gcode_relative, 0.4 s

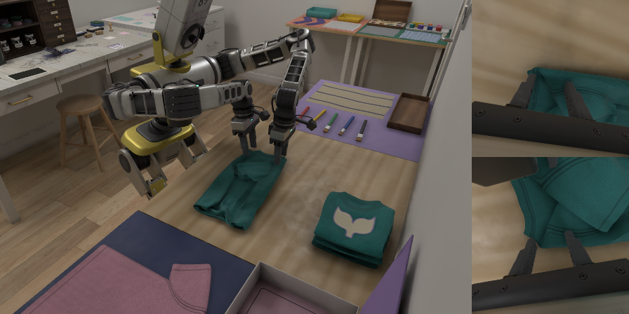R 314 74 32, 18 4 -98, 27 -96 1, 48. L 419 107 30, -2 0 -100, 27 -96 0, 48. Base. Camera 951 -683 660, -56 61 -56, 73 68 1

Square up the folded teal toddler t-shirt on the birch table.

T1 G91 G1 X-1.4 Y2.6 Z-7.5 A0.0 B0.0 C-0.5 S48.4
T2 G91 G1 X0.3 Y3.1 Z-6.6
